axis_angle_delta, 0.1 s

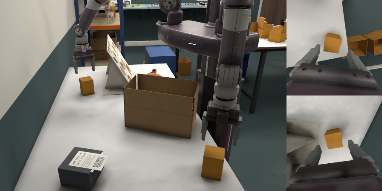R 415 -491 907, 0 -1 -100, 99 -14 0, 88. L 327 389 909, -1 -1 -100, -60 80 0, 88. Base. Camera 929 812 1397, -52 -74 -43, -82 58 -1

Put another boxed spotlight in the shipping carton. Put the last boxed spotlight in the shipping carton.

right position: 0.0 0.0 0.0; rotation: -0.74 -0.63 0.24 0.1
left position: 0.3 -0.1 -1.3; rotation: 0.03 0.08 -1.00 0.5
base: 0.0 0.0 0.0
